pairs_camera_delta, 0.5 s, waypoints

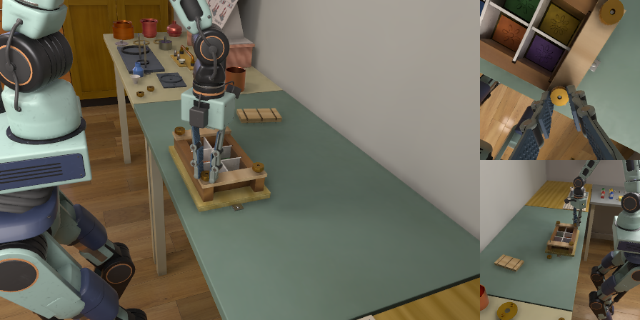R -75 24 873, -7 86 51, 92 25 -30, 24. Base. Camera 564, 6 -86 -51

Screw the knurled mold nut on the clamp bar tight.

position x=+2 y=-1 z=+2 rotation rx=-4.3 ry=+54.2 rz=+32.2 grip=-24 | base forward=+0 left=+0 turn_left=+0.0
